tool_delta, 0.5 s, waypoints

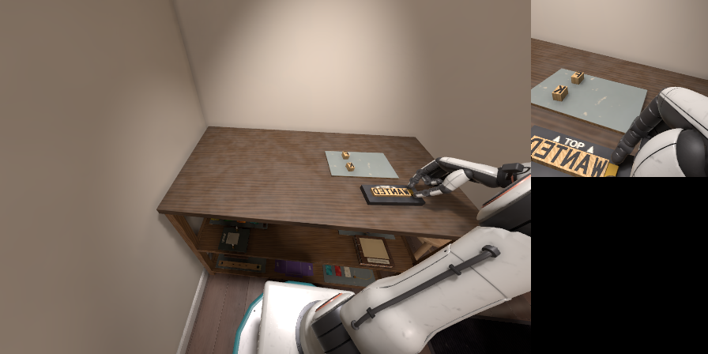R 550 496 419, -48 88 3, 3 -2 100, 7, tips 21 46 177, 22 86 178, 9 62 106, -14 57 94, -30 55 84. Base. Camera 546, 0 72 70, 100 0 0

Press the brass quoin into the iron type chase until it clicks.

R508499484500500500517t500488500i499512500m500500500r500500500l500500500 B500500500
